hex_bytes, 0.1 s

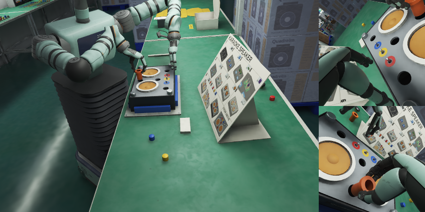R -141 476 1061, 2 100 -4, 95 -3 -31, 28, tips 12 17 104, 18 57 105, 4 58 105. L 24 488 1127, 0 100 -2, 3 2 100, 80, tips 13 8 104, 17 -84 106, 4 -87 106. Base. Camera 612, -5 54 84, 100 9 0

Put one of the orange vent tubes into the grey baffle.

8058058048367FB7FED5E800800800800800800800800800800800800800800800003800800800800800800800800800800800800
